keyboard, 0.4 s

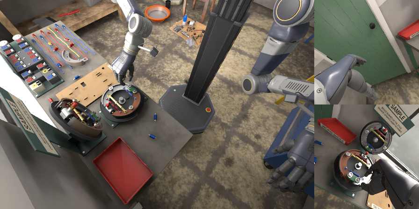R -129 542 416, -3 100 -3, -70 -4 -72, 10, tips 15 29 124, 15 65 126, 7 44 74, -10 41 66, -22 40 59. L 367 476 52, -17 96 -24, 56 29 77, 96, tips 15 12 123, 21 -106 124, 4 -106 125, -13 -107 122, -28 -104 102. Base. Camera 640, 2 88 48, 100 -2 0

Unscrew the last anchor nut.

R> z59 thumb 0 -38 -1 index 0 38 -2
